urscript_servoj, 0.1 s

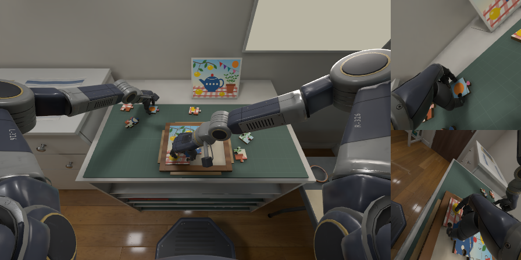R joints 19 96 -124 101 95 -18 -7, 381 47 44, 0 3 -100, 13 99 3, 32, tips 15 14 125, 16 79 125, 6 43 69, -10 41 61, -21 40 55. L joints 33 89 -123 62 82 -26 35, 668 226 23, 2 0 -100, -99 16 -2, 27, tips 15 -17 124, 16 -75 125, 6 -44 69, -10 -41 61, -22 -40 55. Torso joints 615. Base. Head 0 54. Camera 108 1 607, 59 0 -81, 0 -100 0
servoj([0.3325, 1.6689, -2.1556, 1.7603, 1.6526, -0.3066, -0.1169]) # right
rq_move(169) # right
set_thumb([0.015, 0.014, 0.125]) # right
set_index([0.016, 0.079, 0.125]) # right
set_middle([0.006, 0.043, 0.069]) # right
set_ring([-0.010, 0.041, 0.061]) # right
set_little([-0.021, 0.040, 0.055]) # right
servoj([0.5709, 1.5484, -2.1404, 1.0765, 1.4232, -0.4461, 0.6078]) # left
rq_move(183) # left
set_thumb([0.015, -0.017, 0.124]) # left
set_index([0.016, -0.075, 0.125]) # left
set_middle([0.006, -0.044, 0.069]) # left
set_ring([-0.010, -0.041, 0.061]) # left
set_little([-0.022, -0.040, 0.055]) # left
set_torso([0.615])
set_base([0.000, 0.000, 0.0000])
set_head([-0.0015, 0.9425])

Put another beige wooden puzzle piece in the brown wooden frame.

servoj([0.3361, 1.6742, -2.1451, 1.7640, 1.6609, -0.3167, -0.1211]) # right
rq_move(168) # right
set_index([0.016, 0.078, 0.125]) # right
set_middle([0.006, 0.043, 0.068]) # right
set_ring([-0.011, 0.041, 0.061]) # right
servoj([0.5784, 1.5620, -2.1307, 1.0884, 1.4305, -0.4572, 0.6019]) # left
rq_move(223) # left
set_thumb([0.016, -0.022, 0.123]) # left
set_index([0.016, -0.070, 0.125]) # left
set_middle([0.006, -0.043, 0.069]) # left
set_little([-0.021, -0.040, 0.055]) # left
